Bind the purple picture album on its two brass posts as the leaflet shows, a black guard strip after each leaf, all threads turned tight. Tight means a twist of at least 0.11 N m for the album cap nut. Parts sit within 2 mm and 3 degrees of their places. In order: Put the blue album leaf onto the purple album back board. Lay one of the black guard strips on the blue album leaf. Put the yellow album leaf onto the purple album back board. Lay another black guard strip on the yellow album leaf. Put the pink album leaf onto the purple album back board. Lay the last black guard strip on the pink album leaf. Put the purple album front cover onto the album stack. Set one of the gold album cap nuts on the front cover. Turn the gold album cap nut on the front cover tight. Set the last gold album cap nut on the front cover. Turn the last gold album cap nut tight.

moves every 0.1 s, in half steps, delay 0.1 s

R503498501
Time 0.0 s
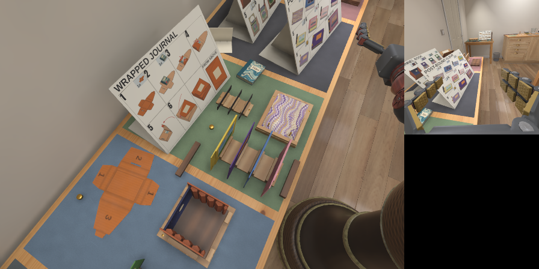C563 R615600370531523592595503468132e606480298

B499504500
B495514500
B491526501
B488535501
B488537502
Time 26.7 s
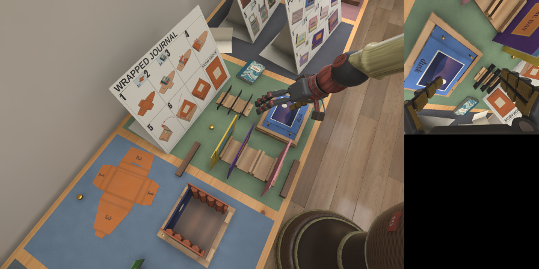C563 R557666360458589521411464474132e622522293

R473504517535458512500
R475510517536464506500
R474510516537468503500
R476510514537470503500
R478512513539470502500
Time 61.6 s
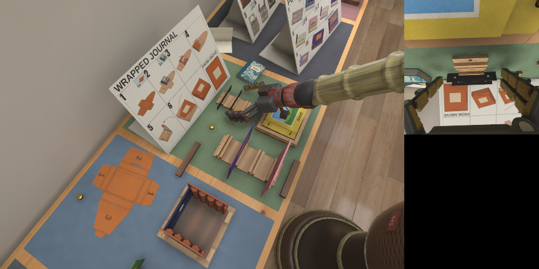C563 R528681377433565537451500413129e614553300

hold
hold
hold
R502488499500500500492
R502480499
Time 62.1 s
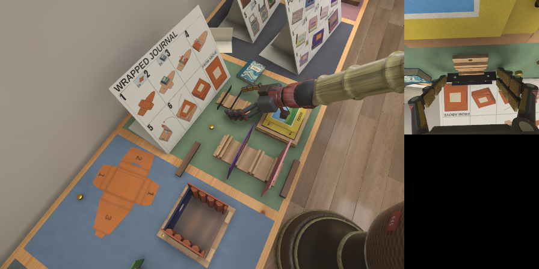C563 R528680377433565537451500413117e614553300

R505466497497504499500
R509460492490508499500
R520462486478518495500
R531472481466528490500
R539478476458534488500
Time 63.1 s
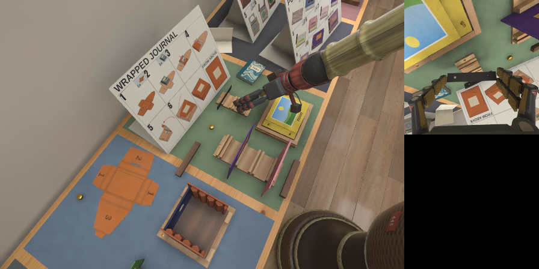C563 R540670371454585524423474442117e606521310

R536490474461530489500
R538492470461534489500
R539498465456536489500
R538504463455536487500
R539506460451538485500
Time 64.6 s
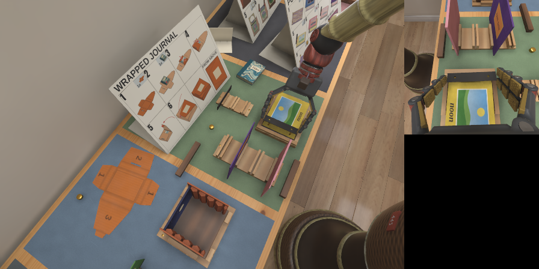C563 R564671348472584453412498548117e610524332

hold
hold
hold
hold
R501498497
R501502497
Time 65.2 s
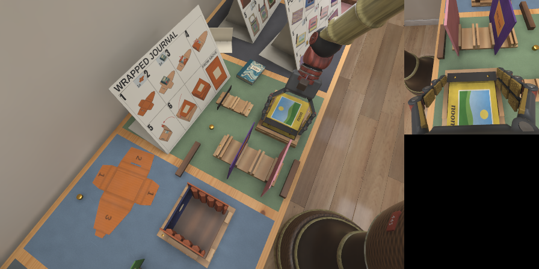C563 R565673348471583452413499550117e610526333

R501504497498500501500
R501506497
R501506497
R501496497
hold
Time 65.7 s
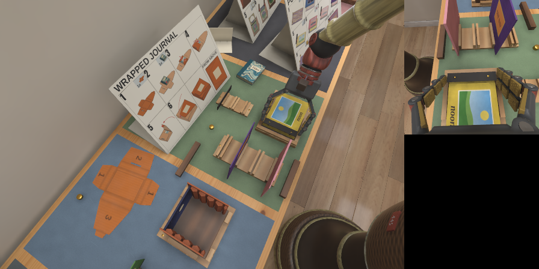C563 R565674348471582450413499550117e610528333

hold
hold
hold
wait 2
R501494497
hold
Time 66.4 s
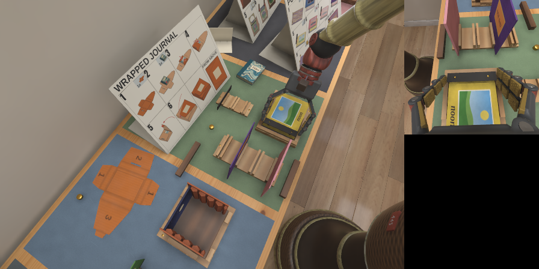C563 R565674348471582451413499550117e610527333

R501492497
R501494497
hold
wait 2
R501498497
R500500496502500499500
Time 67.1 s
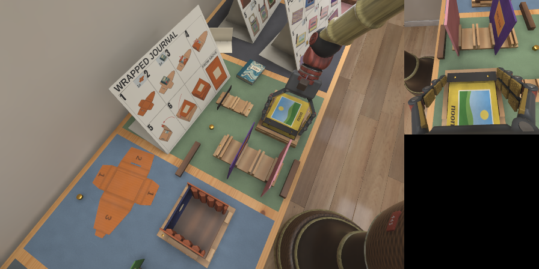C563 R565673348471582451413499550117e610527333

R500502496
R501504497
R501506497
R501506497
R501506497
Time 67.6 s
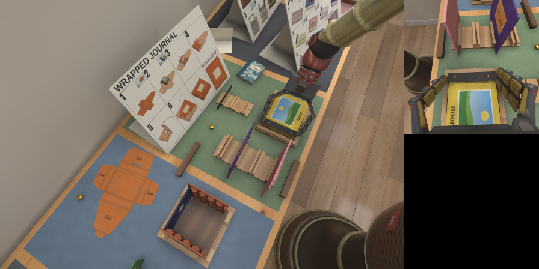C563 R565675347472583451413499549117e610527333

R501506497
hold
hold
R501496497
hold
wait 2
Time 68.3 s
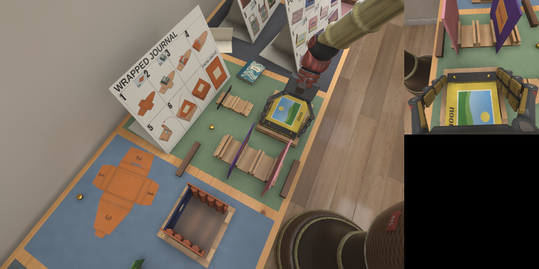C563 R565676347471583451413499550117e610529334

hold
hold
R499496498500500500515
hold
hold
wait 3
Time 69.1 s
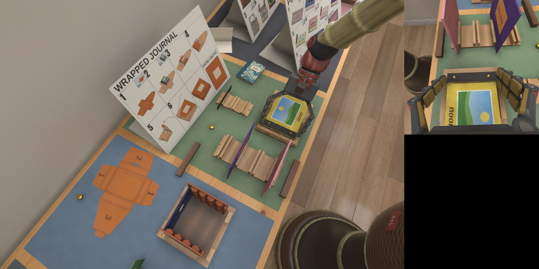C563 R564676347472583451413499550120e610529334

hold
hold
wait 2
R502490499
R505478501500500500460
R508460505498500501460
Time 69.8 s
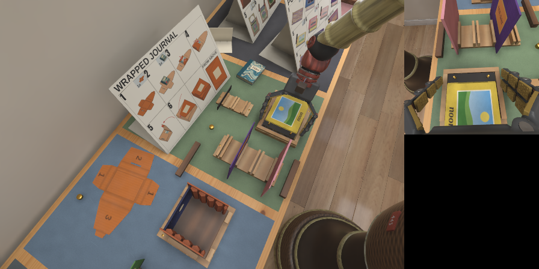C563 R564676348472583451413499550132e610528333

R511448503495500503460
R516438500490498506500
R520436495485498509500
R520438486480500510500
R514442473480500510460
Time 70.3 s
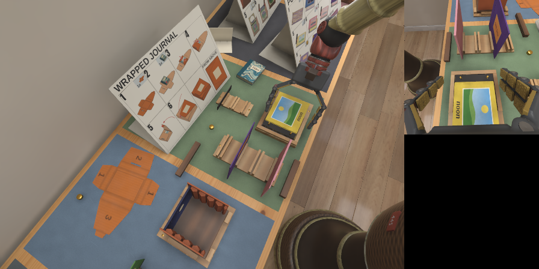C563 R568664348469578446413499549126e615522333

R505450457482500509460
R496458447485500507460
R491462442487498506460
R490464445490498506460
R493472457491500505460
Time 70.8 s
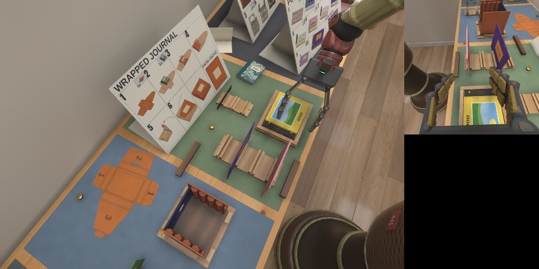C563 R569652339464568436413500549082e617517331

R497482472493500504460
R500490484497500502461
hold
R499496498
hold
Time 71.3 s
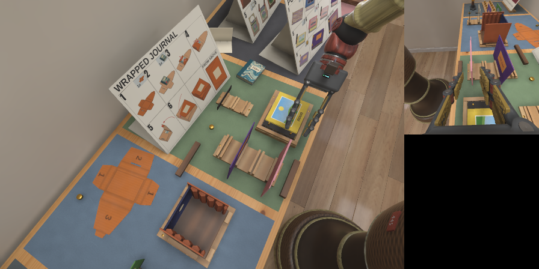C563 R568649332462564433413500549036e617514329

hold
R496506489
R491516477500500500496
R484528465
R479530461
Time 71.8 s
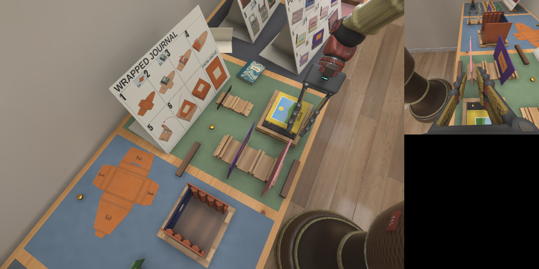C563 R567650331462564433413500549024e616515329

R482526466
R490516476
R496508486500500500479
hold
hold
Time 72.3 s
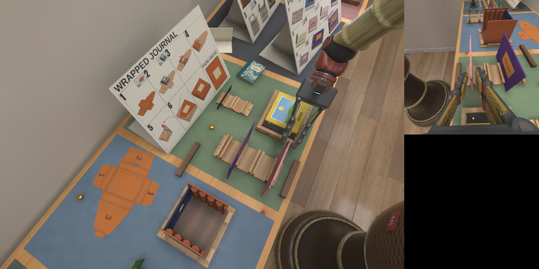C563 R563657324462564433413500549017e612518329

hold
hold
R501488497
R502474499
R507452508497502499500
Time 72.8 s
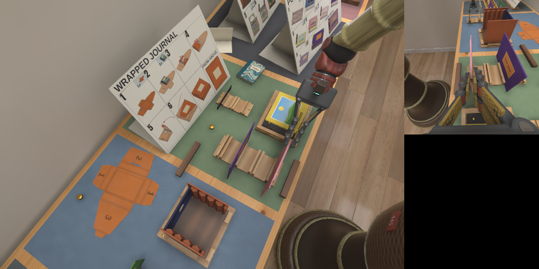C563 R563656324462564433413500549004e612518329

R517436520492506498500
R532422541484512496500
R545420559475516494500
R553420573473520493500
R555428576469522491500
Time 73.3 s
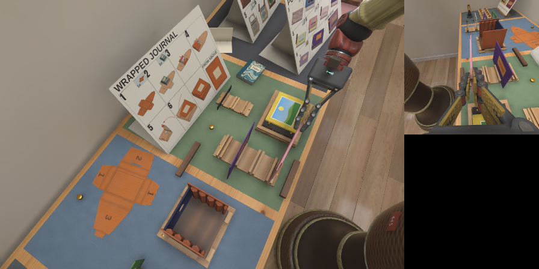C563 R568641332459559430417508555004e620512329

R552448571463526489500
R549474562456530489500
R545496555453534488500
R544510553451536488500
R543518549450538486500
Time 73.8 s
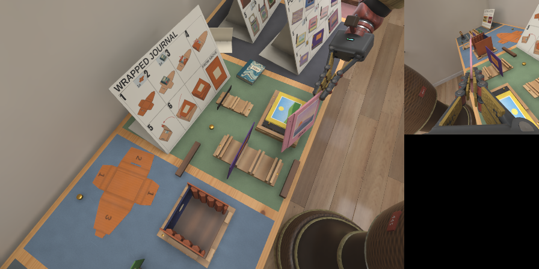C563 R581631350446539425434535566004e634520339

R543524544450538486500
R540534532451538488500
R536546518451538488500
R532556506450538486500
R531562500451538485500
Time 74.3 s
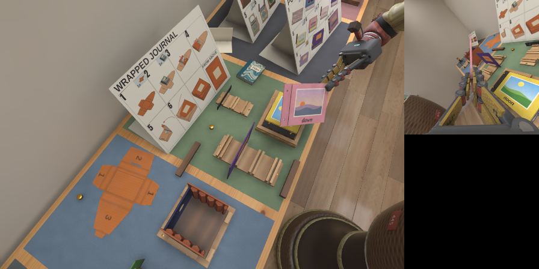C563 R592639361426516434461570560004e648539349

R531564497451536485500
R531564497451536485500
R531566500451536485500
R531568500452538487500
R528572500452536487500
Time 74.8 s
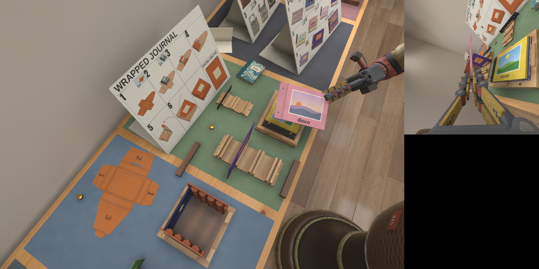C563 R599655362410502457487594532004e661556352

R524570497455534487500
R517556497466526490500
R510536497479516492500
R503516498490508495500
hold
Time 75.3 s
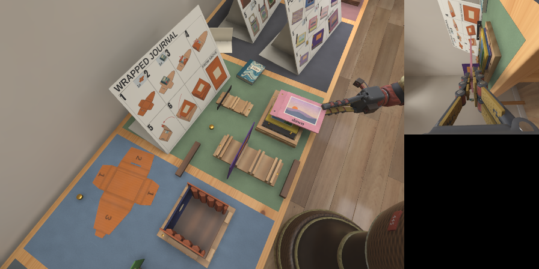C563 R605671362402501481501600500004e670568352

hold
hold
R501502497
R500508496
R499518494501500502500
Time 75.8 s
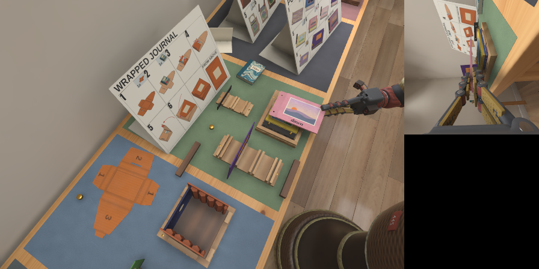C563 R605672362402502482502600499004e671569352

R499522494
R499520494
R500514496500500500514
R501506497
hold
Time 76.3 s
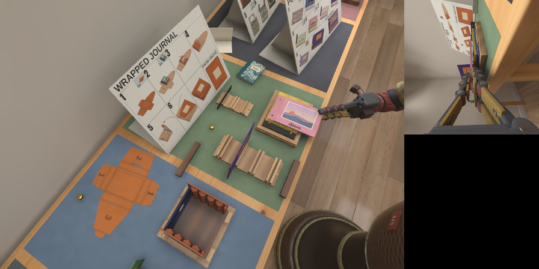C563 R604678361402501482501600499004e671574352

hold
hold
hold
hold
hold
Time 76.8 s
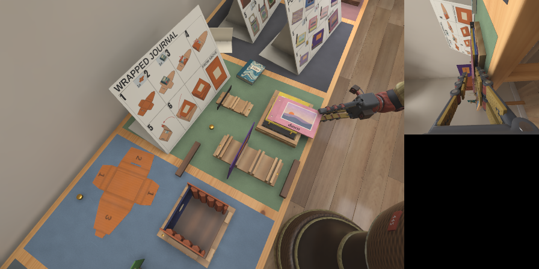C563 R605678361402501482501600499020e671575352

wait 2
R508496498
R519496500
R535494504503498498500
R545488505506496494500
R543470505511492484500
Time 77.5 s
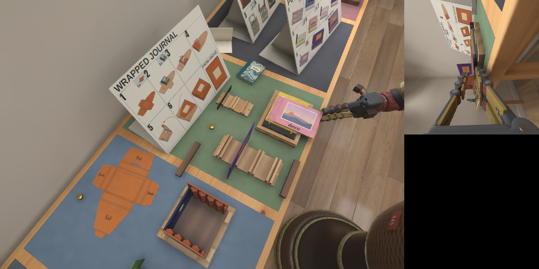C563 R609678362402502481502600500020e673575351

R526454501518486472540
R503442501527480463540
R477446497532476457540
R451454497533474454540
R433464494534472452540
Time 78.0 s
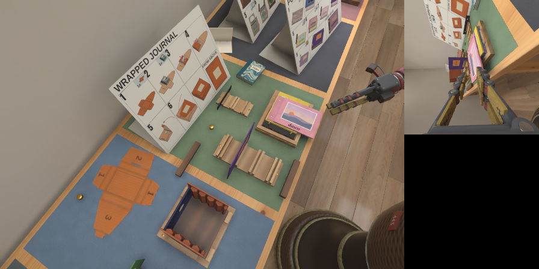C563 R611667363410533472528594522028e672549349

R424470494532472453540
R422472495532474453540
R425476496533476454540
R429480499533476454540
R436494499533474454540
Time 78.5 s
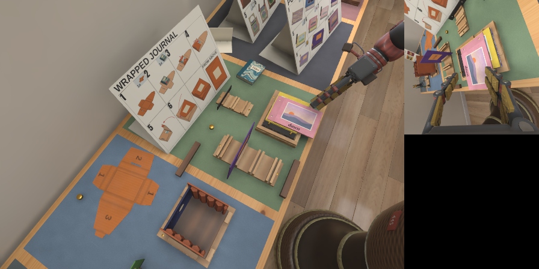C563 R592661362439573470552566554072e645518339

R440508501533474454540
R447520502533476454540
R450524502533476454538
R453524503531476455500
R454522505531478458500
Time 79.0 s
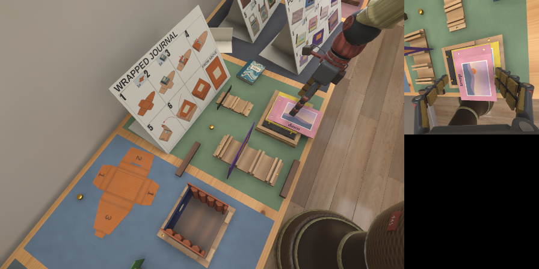C563 R578665363479597486555524580116e620508326

R464518503524484467500
R478510502515490479500
R495504499507494489500
R502500499
hold
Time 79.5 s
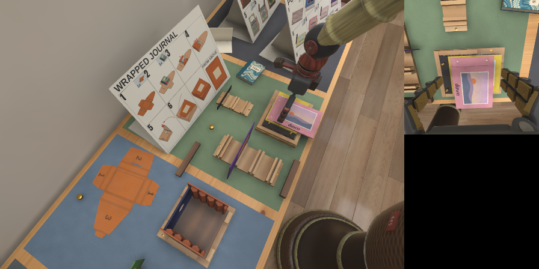C563 R571669364500600500549500587132e604510319

hold
hold
hold
R502508499
R502520499
R500532500
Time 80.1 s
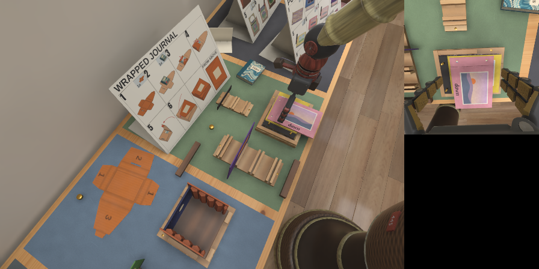C563 R571670364500600500549500587132e603511319

R500534500502500499500
R502526499
R500514500
hold
R502502496501500502478
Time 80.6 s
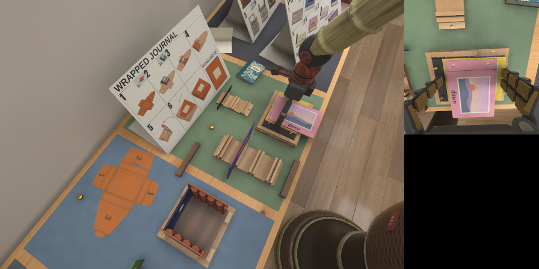C563 R571677365501600500549499587132e601517321

hold
R501500497500500500500
hold
hold
hold
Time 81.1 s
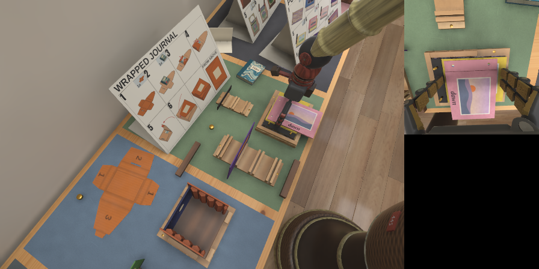C563 R571678365500600501549499587128e601517322

hold
hold
hold
R503498498500500500492
hold
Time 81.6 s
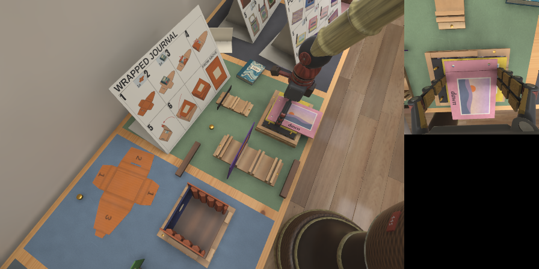C563 R571678365500600500549500587117e601517322

hold
R501498497
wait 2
R501490497
R501480497
R501466497502494499500
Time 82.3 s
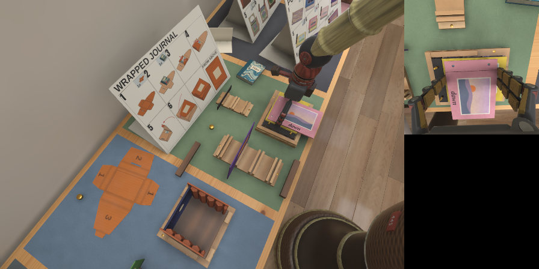C563 R571677365500600500549500587117e601517322

R500460496500484500500
R498464489500468500500
R498476485500452500500
R496488481500442500500
R494492483500436500500
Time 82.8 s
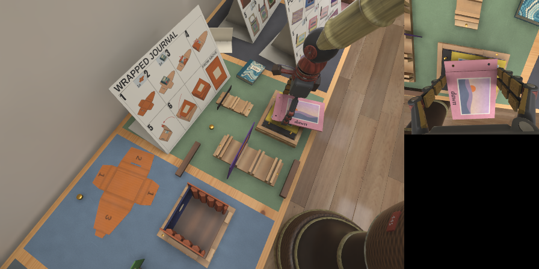C563 R571670363500600501524499597117e603511318

R495494480497436499500
R497494479498436501500
R497496479500436500500
R498500480500434500500
R496500481500434500500
